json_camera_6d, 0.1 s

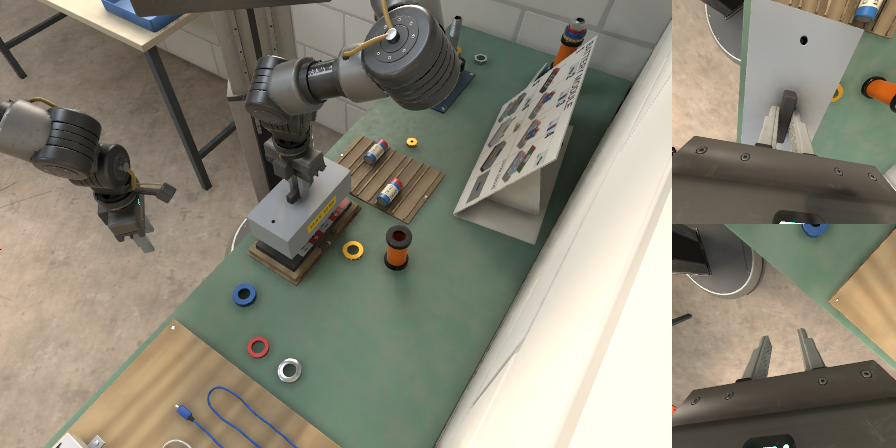R -370 26 915, 4 57 82, 25 79 -57, 37. L -76 -74 973, 4 57 82, 82 46 -36, 15. Base. Camera 1708, -4 -57 -82
{"right": {"position": [-0.370, 0.026, 0.915], "rotation": [0.967, -0.228, 0.110, 0.249, 0.786, -0.565], "gripper": 0.037}, "left": {"position": [-0.076, -0.074, 0.973], "rotation": [0.576, -0.683, 0.449, 0.817, 0.455, -0.355], "gripper": 0.015}, "base": [0.000, 0.000, 0.000]}

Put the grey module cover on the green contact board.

{"right": {"position": [-0.370, 0.026, 0.916], "rotation": [0.967, -0.228, 0.111, 0.250, 0.786, -0.566], "gripper": 0.037}, "left": {"position": [-0.076, -0.066, 0.985], "rotation": [0.576, -0.682, 0.451, 0.817, 0.455, -0.355], "gripper": 0.000}, "base": [0.000, 0.000, 0.000]}
